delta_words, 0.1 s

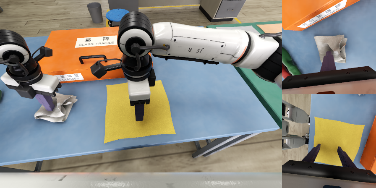R -11 393 223, 0 100 0, -13 0 99, 75. L -345 436 246, -20 98 -3, 97 20 -10, 0. Base. Head 0 55. Camera 460, 0 82 57, 100 0 0

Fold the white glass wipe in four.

R right 19 near 6 tipaway 0 close 6 L right 12 down 2 near 1 tipaway 0 B500500500
